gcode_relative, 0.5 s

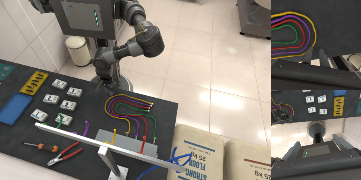R 314 -42 466, 0 0 -100, 0 -100 0, 110. L 447 193 54, 0 0 -100, -52 -85 0, 23. Base. Camera 953 410 879, -55 -6 -83, -14 99 2

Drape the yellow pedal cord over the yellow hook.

T2 G91 G1 X17.6 Y-6.6 Z-31.3 A0.2 B0.4 C0.5 S23.2
